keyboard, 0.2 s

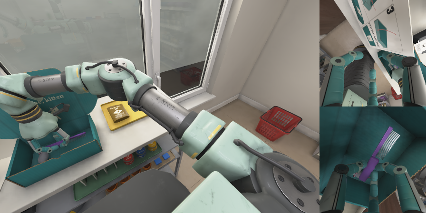R -380 408 257, 1 100 1, 54 0 -84, 18, tips 0 -23 147, 11 9 143, -9 10 143. L -553 176 89, 0 100 0, -54 0 84, 52, tips 0 34 147, 30 -17 147, -30 -17 147. Base. Camera 1288, 0 65 76, 100 0 0

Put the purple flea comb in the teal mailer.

R> f22 w1 x15
